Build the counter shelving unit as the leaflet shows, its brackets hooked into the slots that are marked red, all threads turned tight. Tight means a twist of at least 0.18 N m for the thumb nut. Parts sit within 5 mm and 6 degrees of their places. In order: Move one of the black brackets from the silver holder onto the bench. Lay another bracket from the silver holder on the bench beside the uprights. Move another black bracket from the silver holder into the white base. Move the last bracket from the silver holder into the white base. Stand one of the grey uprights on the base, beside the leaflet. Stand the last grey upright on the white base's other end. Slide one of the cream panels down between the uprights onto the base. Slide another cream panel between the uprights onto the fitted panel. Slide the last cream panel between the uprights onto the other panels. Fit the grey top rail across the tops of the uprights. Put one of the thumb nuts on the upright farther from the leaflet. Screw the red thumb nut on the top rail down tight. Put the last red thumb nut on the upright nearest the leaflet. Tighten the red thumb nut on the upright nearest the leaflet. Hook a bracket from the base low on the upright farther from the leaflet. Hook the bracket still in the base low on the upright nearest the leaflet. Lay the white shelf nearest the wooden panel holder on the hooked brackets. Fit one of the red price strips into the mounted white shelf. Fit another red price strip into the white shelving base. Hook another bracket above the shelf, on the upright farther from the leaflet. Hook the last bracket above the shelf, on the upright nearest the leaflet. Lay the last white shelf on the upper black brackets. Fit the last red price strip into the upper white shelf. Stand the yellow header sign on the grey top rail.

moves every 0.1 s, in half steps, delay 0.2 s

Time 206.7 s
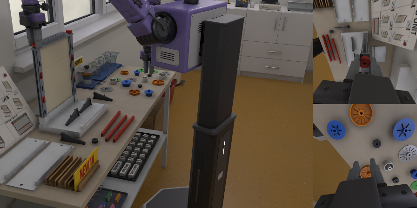C525 R495668725500600500418500558027e508538689 L383595590500600500418500557025e452518549

L502500499500638500500e478552453
L502500499500638500500
L500500500500638500500e478552463
L500500500502638499500
L500500500502638499500
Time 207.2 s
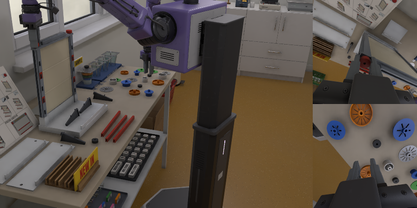C525 R495668725500600500418500558027e508538689 L383595590500600500507500600025e448528538

L500498500502638499500e485546476
L502498499500638500500
L502498499500638500500
L502498499500638500500
L502498499500638500500e490536489
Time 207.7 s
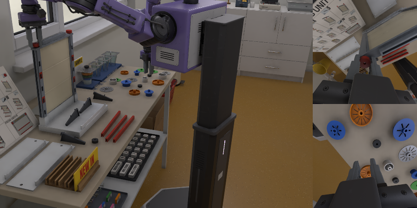C525 R495668725500600500418500558027e508538689 L382595590500600500590500544025e444538532

L502498499500638500500
L502498499502638499500
L502498499502638499500
L502498499500636500500
L502498499501638502500
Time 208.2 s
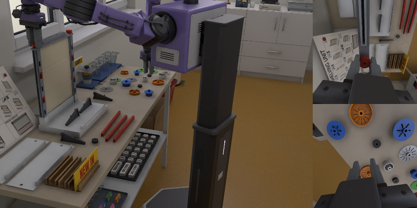C525 R495668725500600500418500558027e508538689 L382595590500600500583500444025e441545530

L502498499501638502500e493526494
L500498500502638499500
L500498500502632499500
L500498500502618499500
L502498499502580499500
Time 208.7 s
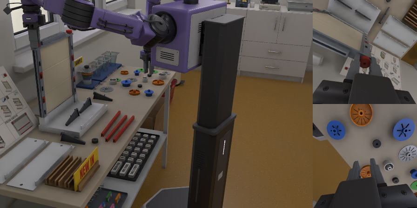C525 R495668725500600500418500558027e508538689 L383595590500600499493499400025e440550529

L502498499502542499500
hold
hold
hold
hold
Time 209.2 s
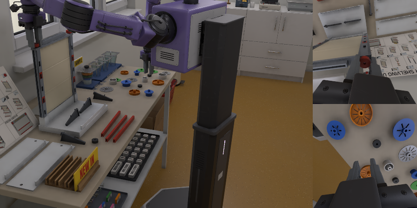C525 R495668725500600500418500558027e508538689 L382595590500600500441500419025e439552529

hold
hold
L504496499
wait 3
L502496499500488500513
L502496499500472500500
L502498499500434500500
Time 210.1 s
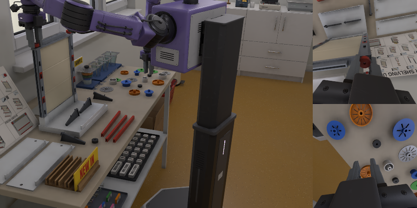C525 R495668725500600500418500558027e508538689 L382595590500600500441500419025e440552529

L500500500501400497500e501494502
L500500500502378499500
L500500500500370500500
L502500499500368500500
L502500499499366498500
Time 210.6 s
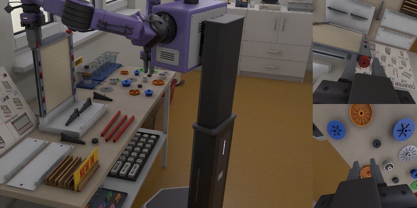C525 R495668725500600500418500558027e507538689 L383594590500600500490500401038e440550529

L500500500499366498500
L500500500499366498500e505478507
L500498500500366500500
L501500502500368500500
L501498502500368500500
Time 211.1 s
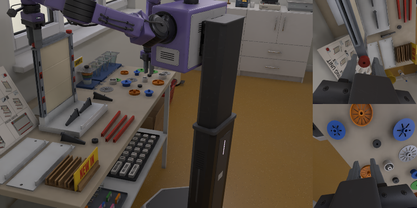C525 R495668725500600500418500558027e508538689 L383594590500600500579500439038e441545530

L500500500499366498500e510468511
L500498500499366498500
L500500500499366498500e511466513
L500498500500368500500
L502500499500368500500
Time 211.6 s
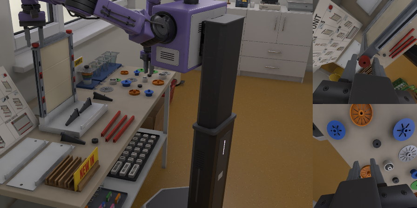C525 R495668725500600500418500558027e508538689 L383594590500600500594500534038e444539532

L502500499500368500500e517458524
L500498500500366500500
L500498500500366500500e518456532
L500498500499366498500
L500500500499368498500e519456540
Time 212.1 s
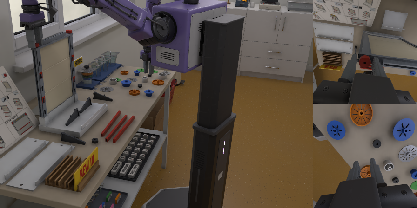C525 R495668725500600500418500558027e508538689 L383595590500600500521500598038e447530536

L500500500500368500500
L500500500500368500500e519460546
L500498500500374500500
L500498500500412500500
L500500500500454500500
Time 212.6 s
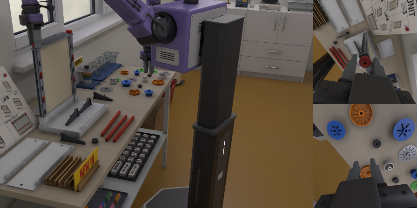C525 R495668725500600500418500558027e508538689 L383595590500600500428500570038e452519546

L500500500
hold
hold
hold
hold
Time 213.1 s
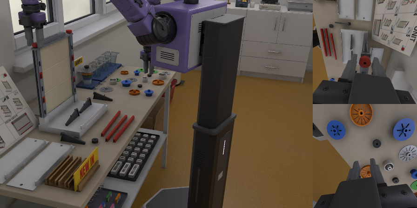C525 R495668725500600500418500558027e508538689 L383594590500600500407500536038e453516551

L501500502
hold
L501502502
hold
hold
hold
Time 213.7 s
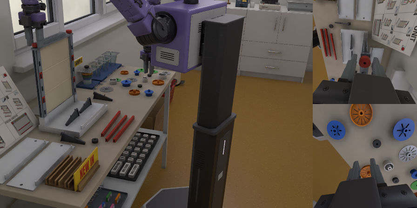C525 R495668725500600500418500558027e508538689 L383595590500600500407500537038e453516551

L500500500500500500462
hold
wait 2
L500500500500508500500
L500500500500546500500e491516476
L500500500500592500500
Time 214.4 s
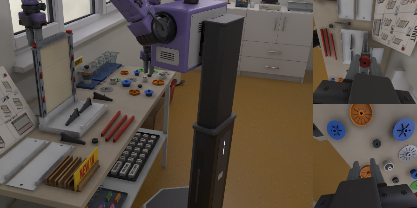C525 R495668725500600500418500558027e508538689 L383595590500600500407500537026e453516551

L500500500500624500500e480542446
L500498500501634502500
L500498500501636502500e479550448
L500498500503638501500
L500498500502638499500
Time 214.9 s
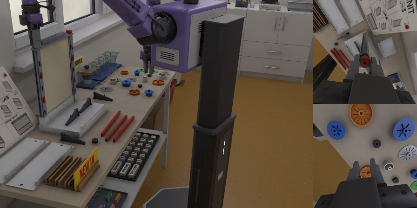C525 R495668725500600500418500558027e508538689 L383595590500600500448500585026e450522543

L500498500502638499500e481550465
L501498502501638502500
L503498501501638502500
L503498501503638501500e485546476
L502498499502632499500
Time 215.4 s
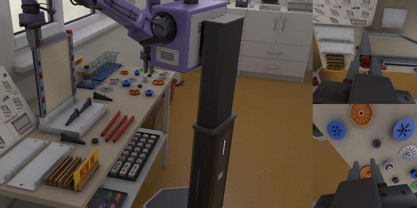C525 R495668725500600500418500558027e508538689 L382595590500600500548500588026e446533535

L500498500502606499500
L500498500500576500500
L503498501500556500500
L503498501500548500500
L503498501500546500500e494516496
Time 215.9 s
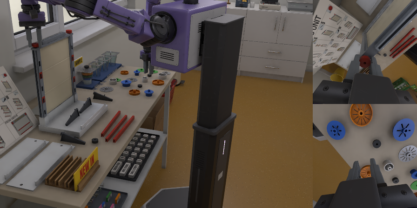C525 R495668725500600500418500558027e508538689 L382595590500600500598500519026e443540532

L502498499500550500500
L502498499500576500500
L502498499500606500500
L502498499500628500500
L502498499500636500500
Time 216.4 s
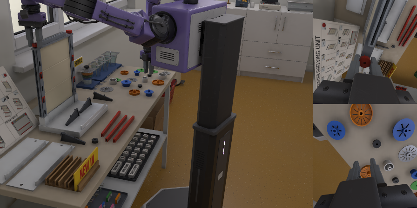C525 R495668725500600500418500558027e508538689 L382595590500600500597500478026e442543530

L500498500500638500500e492530495
L500498500500632500500
L502498499502606499500
L502498499500578500500
L502498499500556500500
